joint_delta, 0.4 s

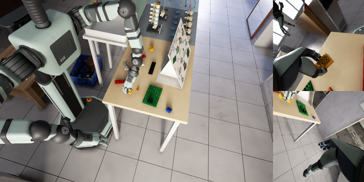R joints 128 76 44 119 41 1 -85, 453 -291 151, 0 0 -100, 82 57 0, 81, tips 13 -10 103, 18 89 104, 3 90 105, -11 90 102. L joints 116 8 2 105 -32 -14 -92, 422 106 50, 1 1 -100, 5 100 1, 26, tips 12 -19 104, 20 -58 105, 5 -59 105, -8 -35 47. Torso joints 742. Base. Camera 708 -436 908, -22 53 -82, 91 42 3

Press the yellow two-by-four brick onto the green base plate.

L507551512513549632656485t502481494i499510497m500510497r500499499 B500500500
